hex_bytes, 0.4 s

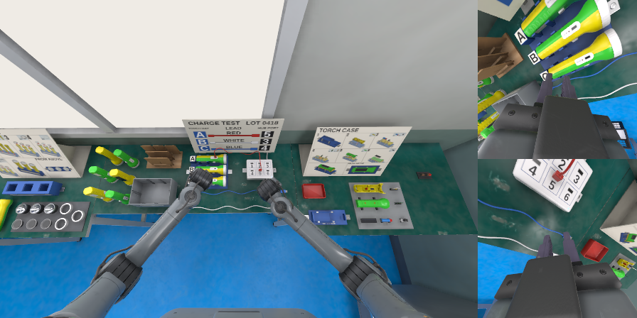R 155 884 196, 21 94 26, 69 -34 64, 25. L -184 873 233, -22 94 25, 70 33 -64, 21. Base. Head 0 69. Camera 1787, 0 93 36, 100 0 0

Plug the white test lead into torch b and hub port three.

6A47E07F47FC604521BC560883F80D7FF5FCADCC5D800800800800800
